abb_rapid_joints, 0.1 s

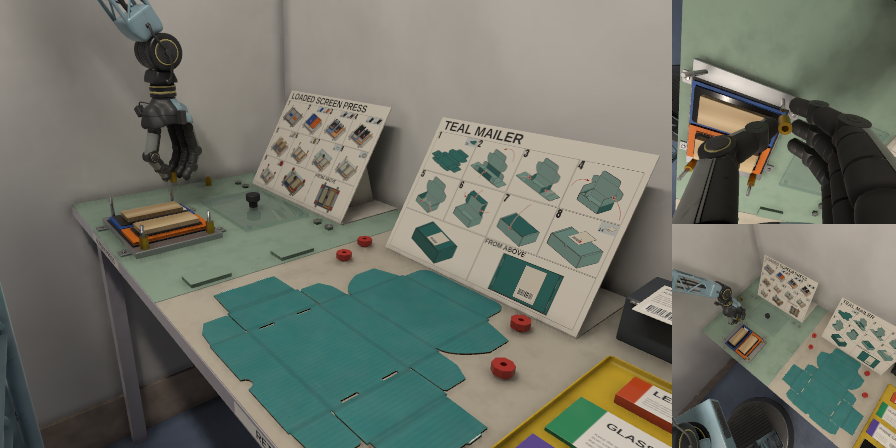R joints 11 58 -25 99 42 33 -12, 648 -335 108, 0 0 -100, 63 -78 0, 14, tips 0 -19 176, 30 15 178, 0 19 178, -30 17 178. Torso joints 687. Base. Camera -603 -370 435, 89 -28 -37, -29 -96 1
MoveAbsJ [11.0,58.4,-25.4,98.8,42.5,32.6,-11.7], vmax, fine, tool0;
g_MoveTo 14.3;
Set_thumb [0.0,-18.7,175.9];
Set_index [30.3,15.0,178.0];
Set_middle [0.0,18.9,178.2];
Set_ring [-30.3,16.6,177.8];
Set_torso [686.7];
Set_base [0.0,0.0,0.0];

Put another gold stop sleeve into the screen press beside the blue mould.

MoveAbsJ [10.4,58.6,-25.7,98.6,43.4,33.0,-8.9], vmax, fine, tool0;
g_MoveTo 10.9;
Set_thumb [0.0,-17.0,175.5];
Set_index [30.3,15.0,178.1];
Set_middle [0.0,16.4,177.6];
Set_ring [-30.3,15.9,178.0];
Set_base [0.1,0.0,0.0];
